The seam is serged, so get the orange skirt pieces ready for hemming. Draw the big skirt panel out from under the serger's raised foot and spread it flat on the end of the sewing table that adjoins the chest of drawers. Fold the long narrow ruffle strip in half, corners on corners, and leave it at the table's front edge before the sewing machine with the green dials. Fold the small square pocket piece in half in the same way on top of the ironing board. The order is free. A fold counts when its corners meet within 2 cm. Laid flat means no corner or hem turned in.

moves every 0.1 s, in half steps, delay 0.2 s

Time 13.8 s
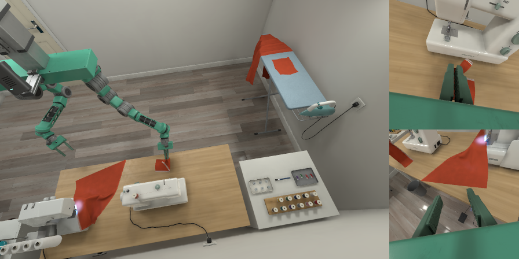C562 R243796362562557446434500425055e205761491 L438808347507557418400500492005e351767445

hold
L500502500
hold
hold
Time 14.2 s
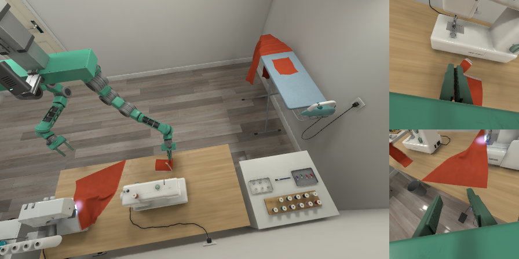C562 R243796362562557446434500425055e205761491 L441811347507557418400501492005e354766444

hold
L484510499
L467522497
L449536497500502500500
L443540497499502501500
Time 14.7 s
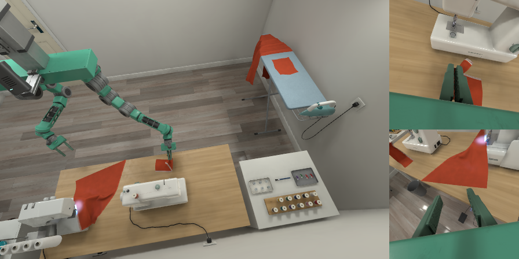C562 R243796362562557446434500425055e205761491 L441811347507557418400501492005e353767444

L440544497499502501500
L439548496
L439554496500502500500
L443558497
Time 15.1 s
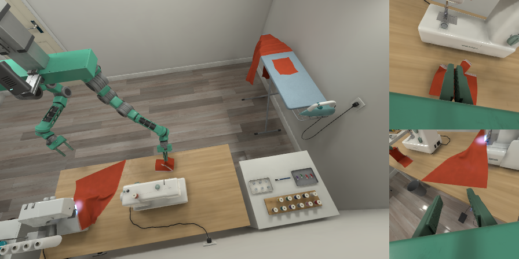C562 R243796362562557446434500425055e205761491 L431819347506557418400500493005e346770447

L450560498500502500500
L453562498
L459558498
L464548498
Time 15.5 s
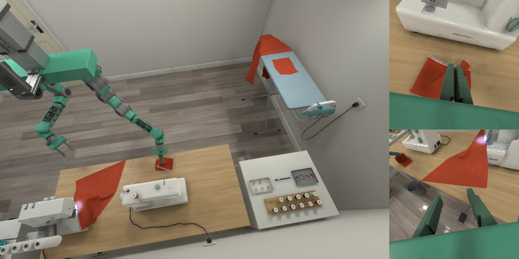C562 R243796362562557446434500425055e205761491 L418831346505557418400500494005e338774450

L473538500
L479530500
L487518499
hold
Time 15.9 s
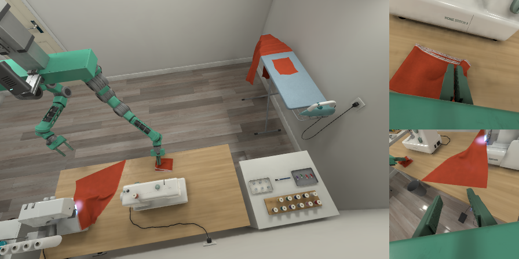C562 R243796362562557446434500425055e205761491 L412840345505557418400500494005e336776451

hold
hold
hold
L503510503501500501538
L506518503
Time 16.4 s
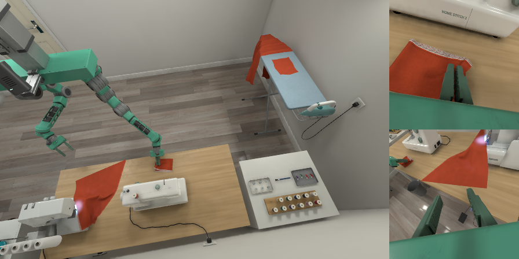C562 R243796362562557446434500425055e205761491 L411841345505557418400500494005e335776451

L504520501
L503510500
hold
L499502501
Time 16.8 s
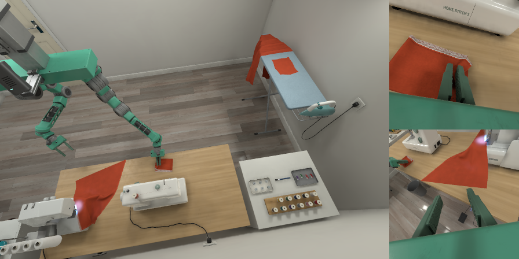C562 R243796362562557446434500425055e205761491 L412844346505558418400499494011e337776450

L499502501
L497502503
L497502503
L499500501
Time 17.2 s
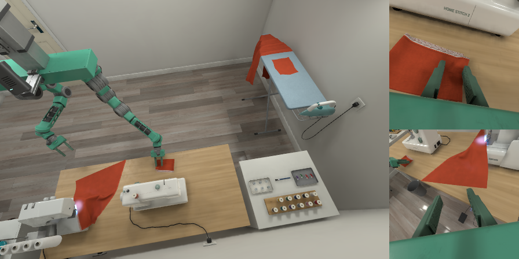C562 R243796362562557446434500425055e205761491 L412843345505557418400500494042e337776450

L497498500
L497490500
L500476500
L500458503
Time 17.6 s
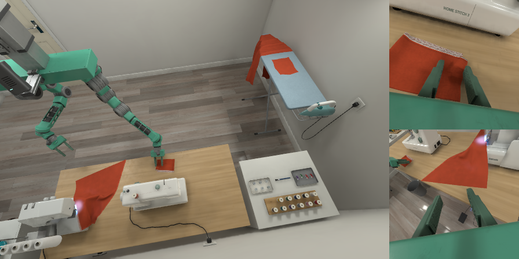C562 R243796362562557446434500425055e205761491 L411843346504558419400499494043e336776451

L491440513
L475430528500504500500
L448440540500506500500
L426456544500510500500
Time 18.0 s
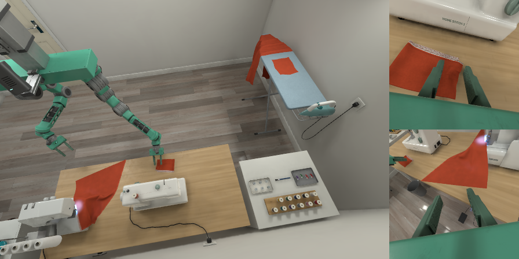C562 R243796362562557446434500425055e205761491 L410834347505558418400500494043e334776452

L410472546500512500500
L409478544500512500500
L414480541499512501500
L421482537499510501500
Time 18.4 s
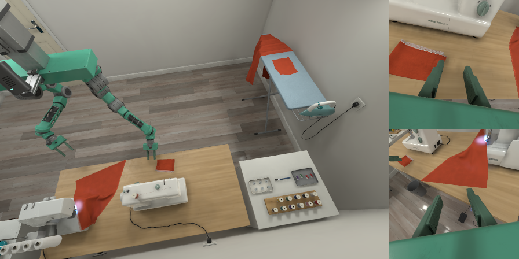C562 R243796362562557446434500425055e205761491 L394826357499558419400500501043e319774463

L431484532499510501500
L442488529500508500500
L465492517
hold
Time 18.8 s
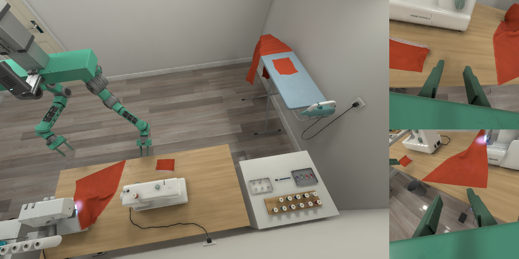C562 R243796362562557446434500425055e205761491 L381822363494558419400500507043e309772471

hold
hold
hold
hold
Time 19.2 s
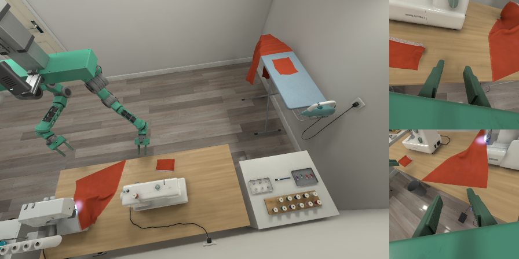C562 R243796362562557446434500425055e205761491 L379822364494558419400500508043e308771472

hold
L528520469500494500500
L558538439499486501500
L576546418499482499500
L575544422499482499500
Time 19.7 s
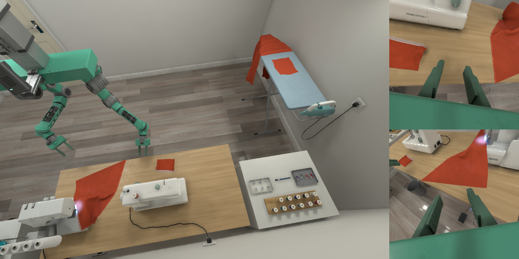C562 R243797362562557446434500425055e205761491 L382825361495558419400500505043e309772471

L564548432500482500500
L554548441500484500500
L539548454
L521550468
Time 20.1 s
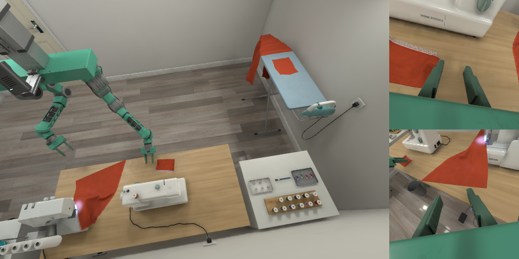C562 R243796362562557446434500425055e205761491 L395833347504557418400499494043e322775461

L509544481500498500500
L502534489
L501520493
hold
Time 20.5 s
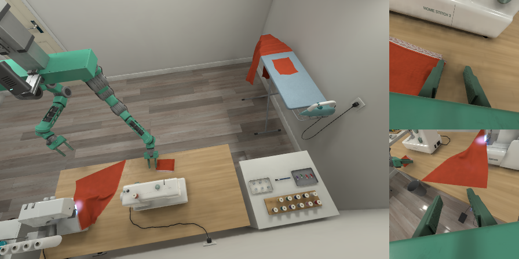C562 R243796362562557446434500425055e205761491 L399842341507557418400499491043e329777455

hold
hold
L500504497
L501504496
L504504493503498500500
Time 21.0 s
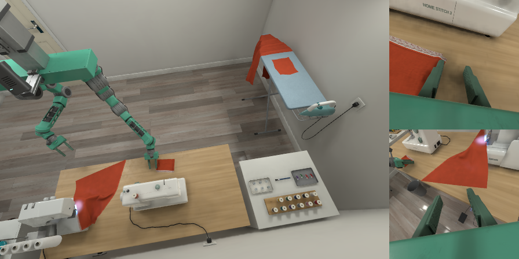C562 R243796362562557446434500425055e205761491 L400843340508557418400500491043e330777454

L504506493
L502506491
L501504493
L500492497
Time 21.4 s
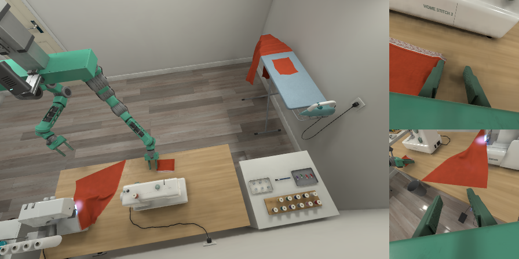C562 R243796362562557446434500425055e205761491 L401844338509557419401501490043e331777452

L499478499
L497458503
L492448509500502500500
L477448528500506500500
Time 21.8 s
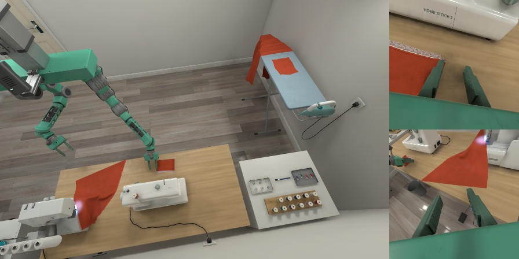C562 R243796362562557446434500425055e205761491 L400840338508558419401500490043e330776453

L461454549500510500500
Re500498500 L445460567500512500500e445502552
L437462575500514500500
L435466576499516501500
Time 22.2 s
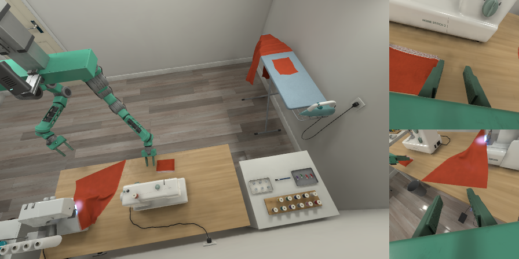C562 R243796362562557446434500425055e205761491 L396831344505558419400500494043e326775458

L440468573499516501500
L445472564499514501500
L455476553500512500500
L471486533
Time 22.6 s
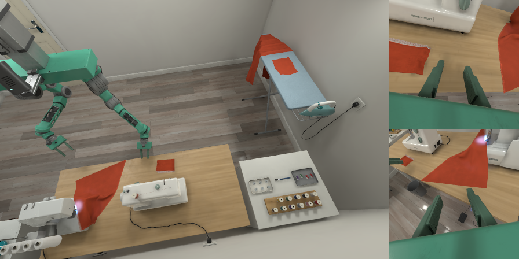C562 R243796362562557446434500425055e205761491 L383824360497558418400500504043e311773470

hold
hold
hold
hold
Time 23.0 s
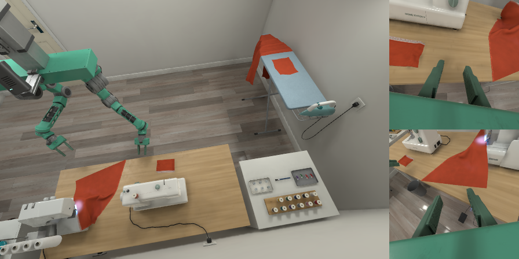C562 R243796362562557446434500425055e205761491 L379822364494558419400500507043e307772472

hold
L524514470500492500500
L548530438500486500500
L562538416500482500500
L564538415500480500500
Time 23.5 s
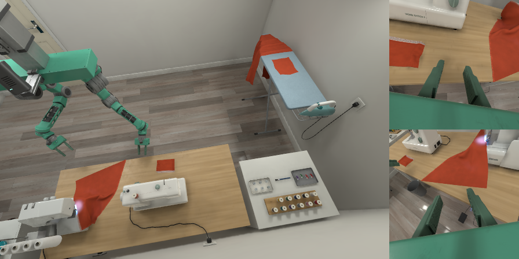C562 R243796362562557446434500425055e205761491 L380823363495558419400500506043e309772471

L558536423500480500500
L553536429500482500500
L548536438499484499500
L538540448499488499500
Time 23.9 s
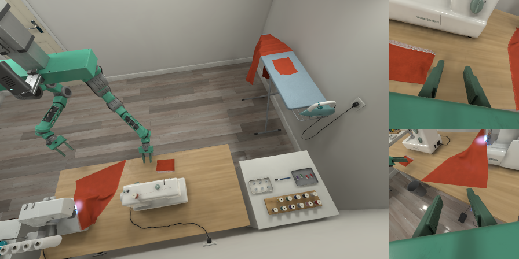C562 R243796362562557446434500425055e205761491 L393831346506558418400500493043e323776460

L524544465500492500500
L511546475
L505538486
L501532493
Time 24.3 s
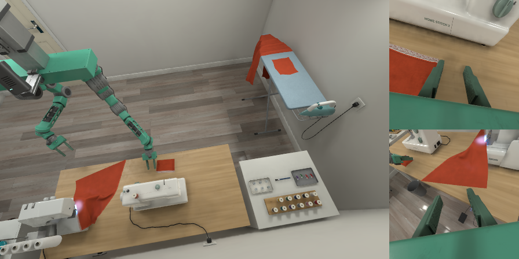C562 R243796362562557446434500425055e205761491 L400839336511557419401500486043e330777453

L500518497
hold
hold
hold
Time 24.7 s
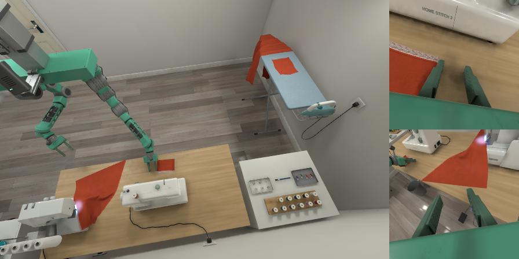C562 R243796362562557446434500425055e205761491 L400843335512557419401500486043e331777451

L500504497
L501506493501498501500
L502506489
L502504489
L501496496
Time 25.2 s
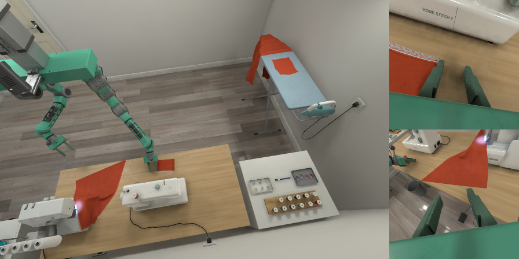C562 R243797362562557446434500425055e205761491 L401843334512557419401500485043e331777451

L500482500
L499464501
L496452504500502500500
L485452519500504500500
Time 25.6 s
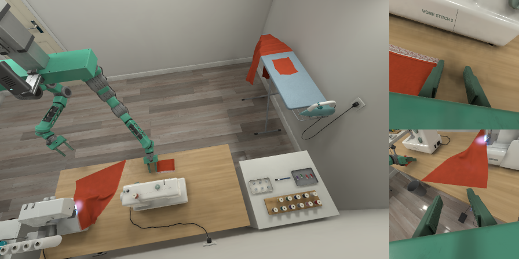C562 R243797362562557446434500425055e205761491 L401842333513557419401500484043e331776450

L472458540500508500500
L461464559500512500500
L451468569500516500500
L447468576500516500500
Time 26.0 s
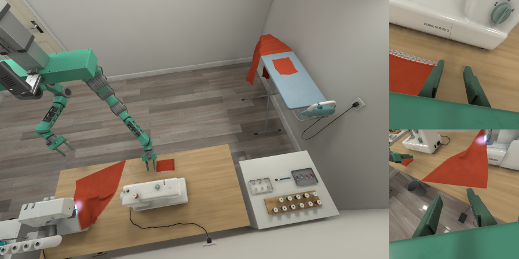C562 R243796362562557446434500425055e205761491 L397833338510558419401500488043e326775457

L443470578500518500500
L447472576500516500500
L451474569499516501500
L456478560499514501500
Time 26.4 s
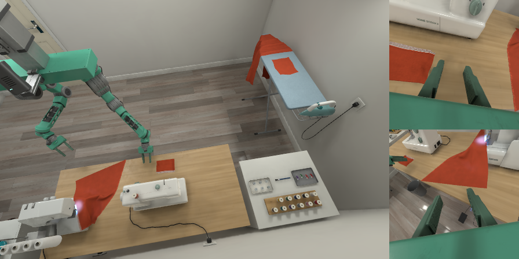C562 R243796362562557446434500425055e205761491 L387827352502558418400500498043e315774467

L463482550500512500500
L478490531
hold
hold
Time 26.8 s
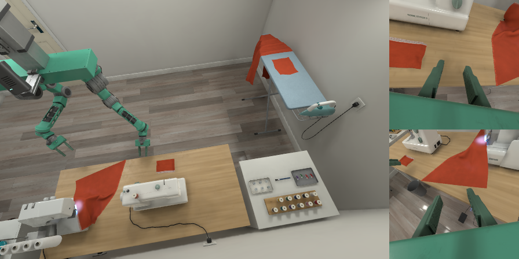C562 R243796362562557446434500425055e205761491 L380823363495558418400500506043e309772471

hold
L500500500
R500504494 L494500500500502500512
R497524468500502500500 L463502493500512500500
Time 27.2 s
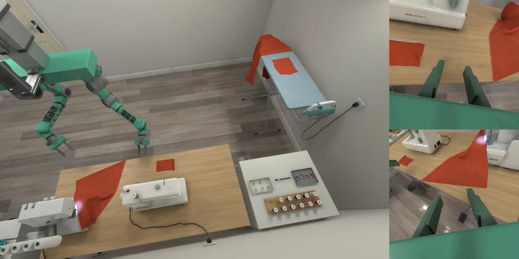C562 R243796362562557446434500425055e205761491 L379822364494558419400500507043e308771472

R495544437500504500500 L429506487499524501500
R494558417 L404508481499530501500
R494560411500504500500 L400506480499532501500
R493562413501504501500 L400506483500532500500
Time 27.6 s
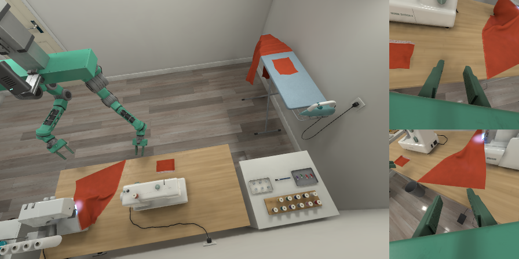C562 R243803352561557445433500426055e205767482 L368823362484557420402500519047e307771474

R493560415501506501500 L401508484500532500500
R493556418 L404508484500530500500
R493554424500504500500 L410506483499528501500
R495550431500504500500 L420504484499526501500
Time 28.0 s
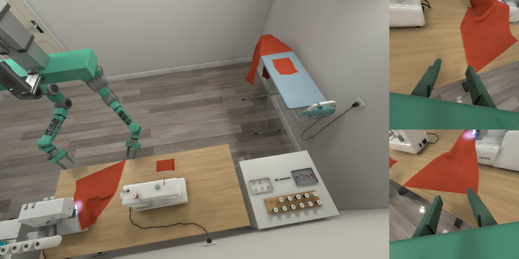C562 R242814338559558444431500428055e205773470 L351824359470558424407500537055e308771476

R494546438500504500500 L429504487499524501500
R496538448499504501500 L440504489500520500500
R496532456 L450504493500516500500
R499520475 L469502496500510500500
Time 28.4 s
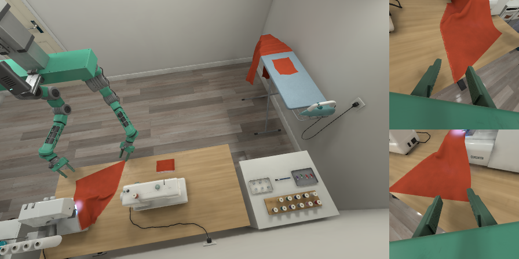C562 R240824323558557442429501429055e204778454 L335825356457557430415500553055e311771478

R499508489
hold
L500500500
hold
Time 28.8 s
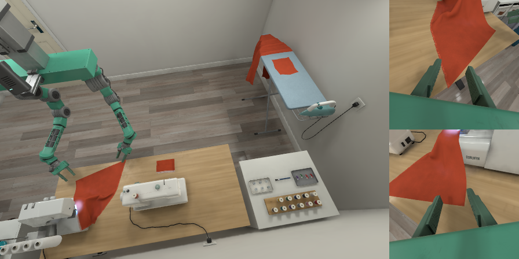C562 R240826320558557442429500430055e204779451 L330826355454557432418500557055e311771477

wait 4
L503500500
hold
hold
hold
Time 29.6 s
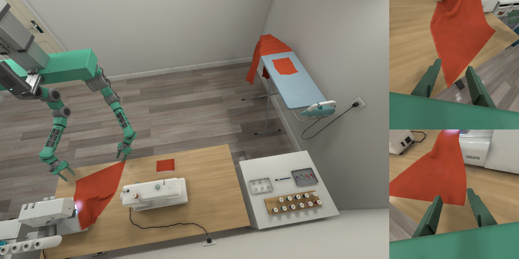C562 R240826320558557442429500430055e204779451 L330826355454557432417500556055e311771477

R518522492500502500500 L488524484500502500500
R537544482 L476546470
R548558479 L471560463
R541550481500502500500 L477552469
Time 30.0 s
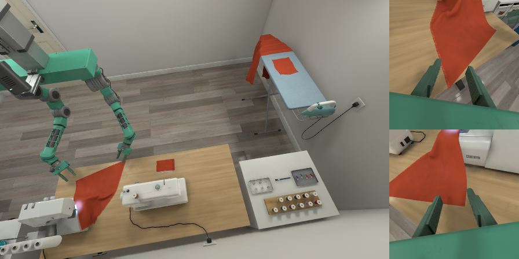C562 R242829319557557441428500430055e204779450 L329828354453557433418500557055e312772477

R526548492 L483550480
R514546496 L491546489501500501500
R504538498 L497538494
R501530499 L499530499
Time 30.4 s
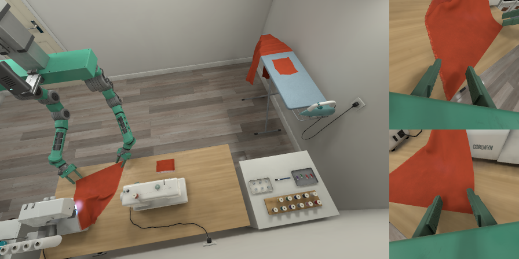C562 R250840316557558441428500431055e204781445 L325840348453557433418500557055e316775472

R500518500
L500508503
hold
hold
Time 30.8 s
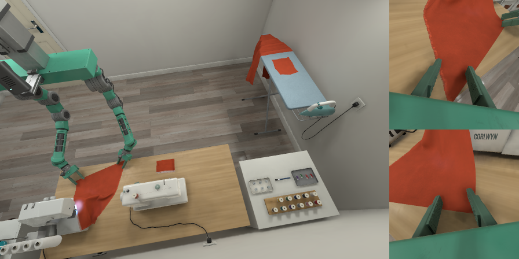C562 R250843316557557441428500431055e204781444 L325843347453557433418500557055e317776471

R500506503501500501490 L500506503501500499460
R500508503501500501490 L500508503501500499490
R500508503501500501490 L499508504503500500490
L497508503503500500490
R502508504 L494508503503500500490
R505510507500500500490 L492508503501502501490
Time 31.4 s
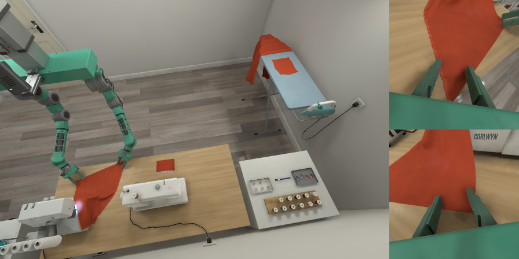C562 R250843315557557441428500431054e204781444 L325843347453557433418500557047e317776471

R505508507500500500490 L492510503501502501490
R505510507501500501490 L492510503503500500490
R505510507501500501490 L489512503503500500500
R505508507501500501490 L489512503503500500490
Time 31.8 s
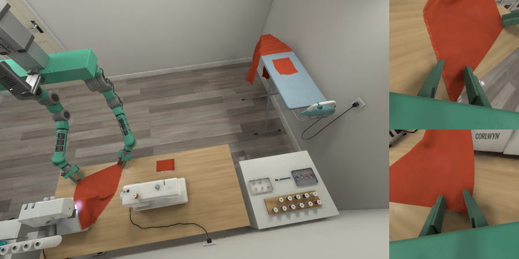C562 R251844316557557440428500431037e204781444 L325843347452557433418500558044e317776470

R505508507503500500490 L492510503501500501490
R505508507501500501490 L490510505503500500490
R503506506501500501491 L489510503503500500490
R505506507501498501493 L489510503
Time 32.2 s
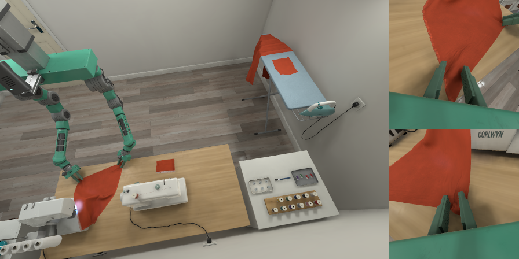C562 R252844316557557441428500431016e204781444 L324844346453556432418500557034e317776470

L492510506503502500490
L495508506503502500490
R499502504500500500495 L497506506501500501490
R499498504 L496504507501500501490
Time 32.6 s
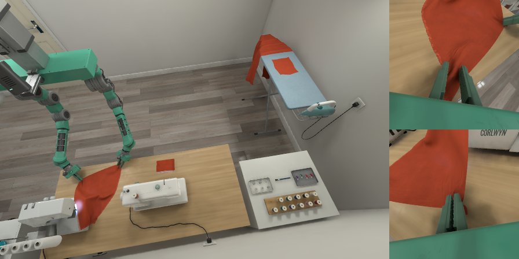C562 R253845317557557441428500431003e204781444 L322844346453557433418500557024e317776471

R496488510 L493494510503500500490
R497474516 L490480518501500499490
R494460522 L488460522501500499493
R493452529 L486452528500500500493
